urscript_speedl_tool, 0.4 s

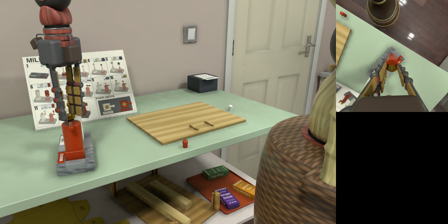R -257 233 687, 0 100 0, -44 1 -90, 34. Camera 1253, -1 33 94, 100 2 0

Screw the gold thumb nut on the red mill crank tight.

speedl(in_tool([-0.001, -0.001, 0.001, 0.00, 0.00, 0.00]), a=5)
rq_move(216)
